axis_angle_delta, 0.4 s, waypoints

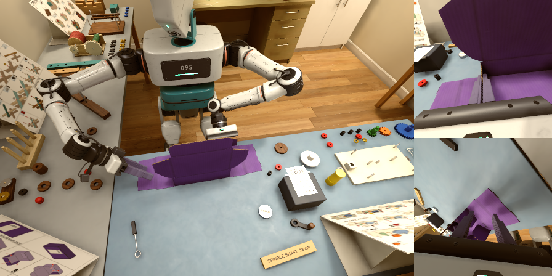R 492 -205 52, 4 63 -78, -78 -46 -41, 55. L 503 120 33, 87 5 -48, 6 -100 0, 2. Base. Camera 879 -30 771, -58 10 -81, 15 99 1

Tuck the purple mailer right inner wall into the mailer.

right position: 4.3 -7.0 -1.2; rotation: -0.09 -0.51 0.85 33.4; gripper: 0.0
left position: -0.1 -0.1 -0.8; rotation: 0.28 0.95 -0.11 1.1; gripper: 0.0
base: 0.0 0.0 0.0
